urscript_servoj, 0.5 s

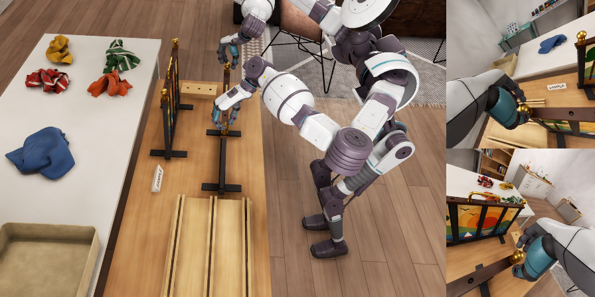R joints 144 48 -109 126 78 -106 130, 621 -218 408, 0 0 -100, 54 -84 0, 44, tips 21 26 153, 34 90 155, 10 90 155. L joints 125 56 -87 123 62 -92 84, 686 218 409, 0 0 -100, -94 -34 0, 21, tips 25 -36 153, 35 -80 155, 8 -75 154. Torso joints 439. Base. Camera 884 1495 1453, -11 -73 -67, -99 11 4
servoj([2.5213, 0.8344, -1.9030, 2.1977, 1.3604, -1.8420, 2.2645]) # right
rq_move(161) # right
set_thumb([0.021, 0.026, 0.153]) # right
set_index([0.034, 0.090, 0.155]) # right
set_middle([0.010, 0.090, 0.155]) # right
servoj([2.1834, 0.9829, -1.5230, 2.1440, 1.0753, -1.6095, 1.4701]) # left
rq_move(210) # left
set_thumb([0.025, -0.036, 0.153]) # left
set_index([0.035, -0.080, 0.155]) # left
set_middle([0.008, -0.075, 0.154]) # left
set_torso([0.439])
set_base([0.000, 0.000, 0.0000])

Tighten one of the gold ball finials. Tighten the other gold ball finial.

servoj([2.5905, 0.9392, -1.8696, 2.2859, 1.3369, -1.7824, 2.0222]) # right
set_middle([0.009, 0.090, 0.155]) # right
servoj([2.2133, 1.0720, -1.4673, 2.1751, 1.1683, -1.5125, 1.2262]) # left
rq_move(161) # left
set_thumb([0.022, -0.025, 0.154]) # left
set_index([0.034, -0.090, 0.155]) # left
set_middle([0.009, -0.090, 0.154]) # left
set_base([0.000, 0.000, 0.0004])
